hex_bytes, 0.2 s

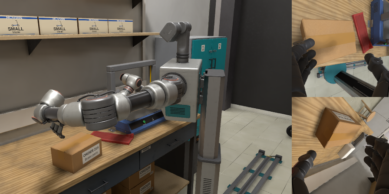R -195 471 1337, -53 65 -53, 16 -55 -82, 96, tips 0 -58 145, 23 56 147, 0 56 147, -23 56 147. L -383 460 1103, 0 75 67, 62 -52 59, 96, tips 0 58 145, 23 -56 147, 0 -56 147, -23 -56 147. Base. Camera 706, 0 27 96, 100 0 0

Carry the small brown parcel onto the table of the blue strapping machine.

766865A1C88273F90D3C98008008008008008008008008008008008007936F587774E85E8783CA800800800800800800800800800800800800800800800
